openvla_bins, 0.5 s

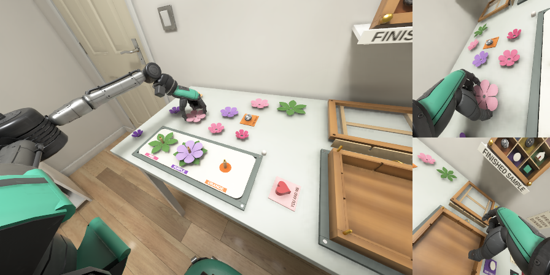R 392 22 173, 15 71 69, 50 -65 57, 57, tips 15 -2 124, 15 96 125, 6 43 74, -10 40 66, -22 39 59. L -46 -95 584, 17 71 69, -95 30 -7, 44, tips 15 -6 125, 15 -86 125, 6 -43 74, -10 -40 66, -22 -39 59. Base. Head 31 30. Camera 1163, -15 -71 -69

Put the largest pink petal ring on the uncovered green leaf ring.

128 128 128 128 128 128 152 128 128 128 128 128 128 128 128 128 128 128 128 128 128 128 107 125 102 124 108 109 107 128 127 128 128 129 128 128 128 126 128 127 125 129 128 127 128 128 128 128 128
